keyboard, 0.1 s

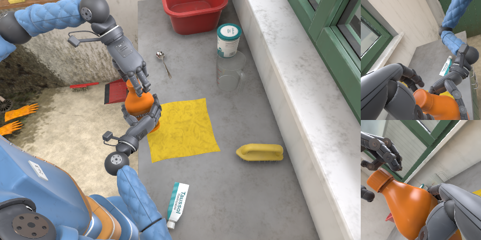R -185 662 495, -27 7 96, 96 0 27, 88, tips 16 -4 123, 29 104 122, 6 97 126, -17 100 122. L -178 550 484, 0 100 1, -71 -1 70, 58, tips 17 -9 123, 27 -84 125, 6 -84 125, -13 -40 67. Camera 1764, -6 84 54, 100 7 0

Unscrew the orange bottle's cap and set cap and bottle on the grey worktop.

R> w1 x15
